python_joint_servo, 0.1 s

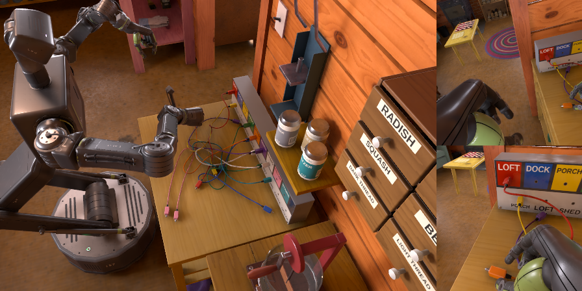R joints 92 28 -112 106 -147 44 -52, 520 30 39, 5 58 -81, 99 -10 -1, 12, tips 15 28 124, 15 66 125, 7 44 74, -10 40 66, -22 39 60. L joints 74 66 -36 135 79 -96 82, 391 217 252, 9 -37 -93, -97 -24 1, 12, tips 15 -27 124, 15 -66 125, 6 -43 74, -10 -40 66, -21 -40 59. Torso joints 283. Base. Camera 321 -982 1125, 18 59 -78, 96 -28 1
right.servo_j([1.605, 0.485, -1.952, 1.850, -2.560, 0.769, -0.910])
right.gripper.move(0.012)
right.move_thumb(0.015, 0.028, 0.124)
right.move_index(0.015, 0.066, 0.125)
right.move_middle(0.007, 0.044, 0.074)
right.move_ring(-0.010, 0.040, 0.066)
right.move_little(-0.022, 0.039, 0.060)
left.servo_j([1.285, 1.147, -0.624, 2.352, 1.383, -1.682, 1.432])
left.gripper.move(0.012)
left.move_thumb(0.015, -0.027, 0.124)
left.move_index(0.015, -0.066, 0.125)
left.move_middle(0.006, -0.043, 0.074)
left.move_ring(-0.010, -0.040, 0.066)
left.move_little(-0.021, -0.040, 0.059)
torso.move(0.283)
base.move(0.000, 0.000, 0.000)

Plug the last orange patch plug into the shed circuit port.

right.servo_j([1.564, 0.458, -1.947, 1.820, -2.600, 0.774, -0.893])
right.move_middle(0.006, 0.044, 0.074)
right.move_little(-0.021, 0.039, 0.060)
left.servo_j([1.286, 1.147, -0.623, 2.352, 1.384, -1.683, 1.432])
left.move_index(0.014, -0.066, 0.125)
left.move_little(-0.022, -0.040, 0.059)
